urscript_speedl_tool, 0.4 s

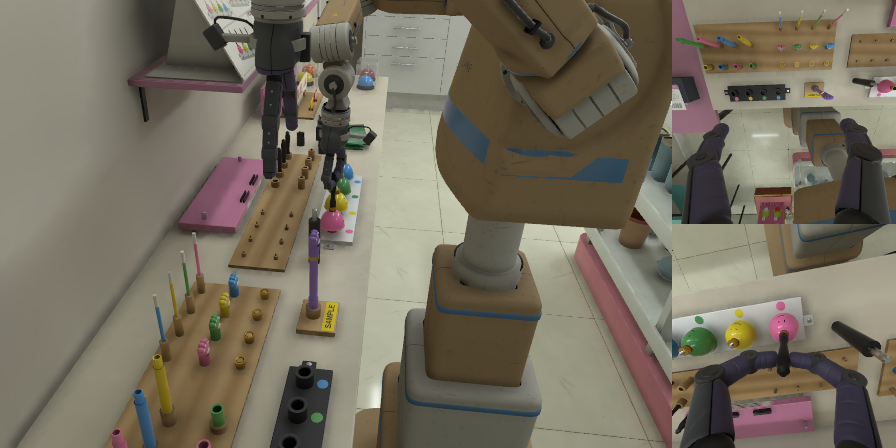R 10 549 1065, 0 100 0, -31 0 -95, 8, tips 0 -13 129, 0 12 130. L -61 269 637, 0 100 0, 10 0 99, 126, tips 0 75 146, 0 -74 147. Base. Camera 677, 2 52 85, 100 -3 0

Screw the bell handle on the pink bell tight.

speedl(in_tool([-0.001, -0.001, -0.001, 0.01, 0.00, 2.01]), a=5) # right
rq_move(255) # right
set_thumb([0.000, 0.000, 0.000]) # right
set_index([0.000, 0.000, 0.000]) # right
speedl(in_tool([0.000, 0.000, 0.000, 0.00, 0.00, 0.00]), a=5) # left
rq_move(0) # left
set_thumb([0.000, 0.000, 0.000]) # left
set_index([0.000, 0.000, 0.000]) # left
set_base([0.000, 0.000, 0.000])
